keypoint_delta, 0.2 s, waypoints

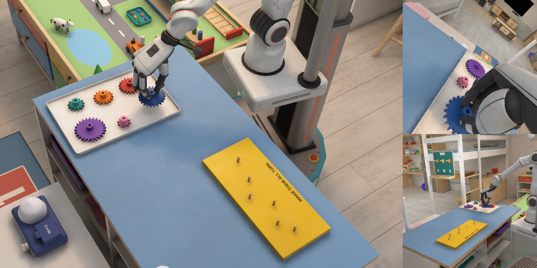R -95 1372 1340, 1 100 0, -85 1 -52, 13, tips 21 51 176, 34 86 178, 8 84 178, -14 61 80, -31 59 72. Camera 1455, 4 77 64, 100 -5 0

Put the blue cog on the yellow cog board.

R518496487490499493510499505t502512496i499493498m500494498r500500500l501500500
